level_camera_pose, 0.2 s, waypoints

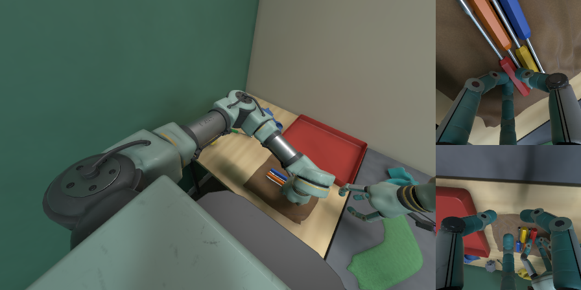R 450 501 170, -9 95 30, -96 0 -29, 40, tips 0 -28 146, 24 14 147, -24 14 147. L 287 570 219, 20 96 22, 65 -29 70, 7, tips 0 20 146, 5 -5 146, -6 -5 146. Base. Camera 590, 0 77 64, 100 0 0
R613625292491595530404500471040t500500500i500500500m500500500 L572643305520596522565471570007t500500500i500500500m500500500 B500500500

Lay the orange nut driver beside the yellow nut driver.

L572642305520596522565471570008t500499500i507497499m493497499
